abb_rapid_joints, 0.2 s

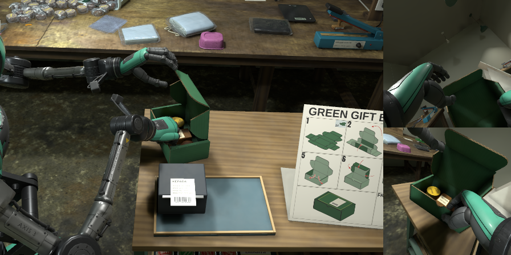R joints 49 27 -52 112 23 -68 53, 535 25 863, 13 31 -94, 96 21 20, 0, tips 16 38 123, 17 50 124, 7 45 63, -10 43 56, -22 42 50. L joints 24 45 -25 127 -24 -23 72, 570 111 1032, 83 -38 -40, -39 11 -91, 49, tips 15 -14 124, 21 -79 126, 4 -79 125, -13 -80 122, -27 -82 109. Torso joints 203. Base. Camera 288 -811 1639, 28 72 -64, 94 -32 6
T_ROB_R: MoveAbsJ [49.0,27.0,-51.5,112.0,22.9,-67.9,53.0], vmax, fine, tool0;
T_ROB_R: g_MoveTo 0.0;
T_ROB_R: Set_thumb [16.4,38.5,123.1];
T_ROB_R: Set_index [17.2,50.2,123.9];
T_ROB_R: Set_middle [6.6,44.8,63.0];
T_ROB_R: Set_ring [-9.9,43.1,55.5];
T_ROB_R: Set_little [-22.0,42.1,50.4];
T_ROB_L: MoveAbsJ [24.2,44.8,-25.4,126.8,-24.5,-23.2,71.7], vmax, fine, tool0;
T_ROB_L: g_MoveTo 49.5;
T_ROB_L: Set_thumb [14.8,-14.4,124.2];
T_ROB_L: Set_index [21.1,-78.9,125.5];
T_ROB_L: Set_middle [4.5,-78.9,125.4];
T_ROB_L: Set_ring [-12.6,-79.8,121.5];
T_ROB_L: Set_little [-27.1,-82.2,108.9];
Set_torso [203.4];
Set_base [0.0,0.0,0.0];

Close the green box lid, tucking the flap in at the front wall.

T_ROB_R: MoveAbsJ [48.7,26.9,-52.0,111.1,22.7,-67.4,52.8], vmax, fine, tool0;
T_ROB_R: Set_thumb [16.5,66.6,109.1];
T_ROB_R: Set_index [23.1,20.9,105.4];
T_ROB_R: Set_middle [6.6,44.7,63.0];
T_ROB_R: Set_ring [-10.0,43.3,55.4];
T_ROB_R: Set_little [-21.7,42.1,50.3];
T_ROB_L: MoveAbsJ [30.1,49.6,-28.3,130.8,-14.4,-32.3,69.3], vmax, fine, tool0;
T_ROB_L: Set_thumb [15.3,-13.8,124.1];
T_ROB_L: Set_middle [4.5,-79.1,125.4];
T_ROB_L: Set_ring [-12.6,-80.2,121.5];
Set_base [0.0,0.2,0.0];
